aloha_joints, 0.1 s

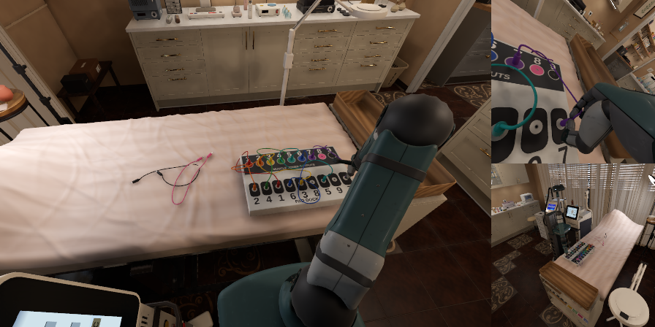R joints 45 39 110 -6 0, 476 -390 82, 0 0 -100, 71 -70 0, 1, tips 18 32 106, 19 52 108, 7 44 74. Torso joints 620. Base. Head -12 49. Camera 16 156 798, 64 -14 -75, -21 -98 0
[0.780, 0.673, 1.926, -0.107, -0.003, 0.01, 0.018, 0.032, 0.106, 0.019, 0.052, 0.108, 0.007, 0.044, 0.074, 0.620, 0.000, 0.000, 0.000, -0.214, 0.854]

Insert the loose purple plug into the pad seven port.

[0.781, 0.684, 1.927, -0.117, -0.004, 0.00, 0.018, 0.035, 0.105, 0.019, 0.050, 0.107, 0.006, 0.044, 0.074, 0.620, 0.000, 0.000, 0.000, -0.214, 0.854]
